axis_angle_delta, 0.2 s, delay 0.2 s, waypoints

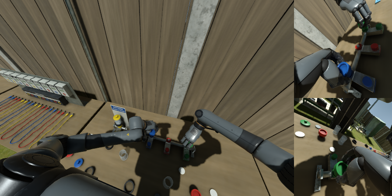R 474 -168 105, 0 0 -100, -82 57 0, 45, tips 16 16 123, 26 77 125, 6 78 124, -15 71 121. L 474 95 100, 0 0 -100, -77 64 0, 45, tips 15 -19 123, 27 -80 125, 6 -80 125, -15 -73 121. Base. Camera 131 26 776, 70 21 -68, 29 -96 0

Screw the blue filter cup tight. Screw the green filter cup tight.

right position: -0.2 0.0 0.0; rotation: 0.01 0.00 -1.00 58.4; gripper: 3.0; thumb: 0.2 1.4 -0.2; index: -0.1 -1.0 -0.1; middle: 0.0 -0.6 -0.1; ring: 0.0 0.0 0.0
left position: 0.2 -0.1 0.2; rotation: -0.01 0.00 -1.00 57.7; gripper: 3.0; thumb: 0.4 -1.3 -0.2; index: -0.1 1.1 -0.1; middle: 0.0 0.5 -0.1; ring: 0.0 0.0 0.0
base: 0.0 0.0 -0.1
